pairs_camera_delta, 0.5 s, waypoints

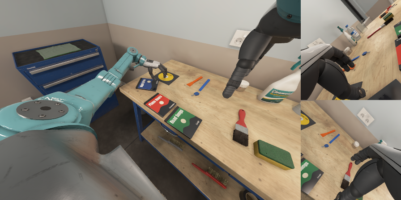R 190 -46 222, 0 71 71, 68 -52 52, 96, tips 15 -12 123, 21 106 124, 4 106 125. L 62 -151 664, 46 69 56, -86 20 47, 54, tips 14 -10 125, 21 -79 125, 4 -79 125. Camera 436, 0 -71 -71

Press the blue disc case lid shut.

R: position x=+0 y=+0 z=+0 | L: position x=-51 y=-55 z=-41 rotation rx=+0.0 ry=+0.1 rz=+0.0 grip=-4 thumb thumb_x=+1 thumb_y=-4 thumb_z=+0 index index_x=+0 index_y=+0 index_z=+0 middle middle_x=+0 middle_y=+0 middle_z=+0
